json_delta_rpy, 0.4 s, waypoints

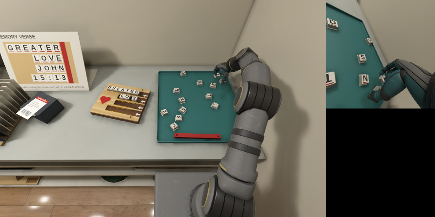R 649 -147 78, 3 -10 -99, 92 38 -2, 34, tips 13 7 104, 13 71 105, 5 36 62. Base. Head 0 53. Camera 14 158 634, 61 0 -79, 0 -100 0

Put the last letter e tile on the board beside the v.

{"arm": {"position": {"x": 40.0, "y": -49.9, "z": -21.9}, "rotation": {"roll": -7.0, "pitch": -3.8, "yaw": -18.5}, "thumb": {"thumb_x": 0.1, "thumb_y": -0.5, "thumb_z": -0.1}, "index": {"index_x": 0.1, "index_y": 0.7, "index_z": 0.8}, "middle": {"middle_x": 0.0, "middle_y": -0.2, "middle_z": -0.4}}, "base": {"forward": 0.1, "left": -0.3, "turn_left": 0.0}}
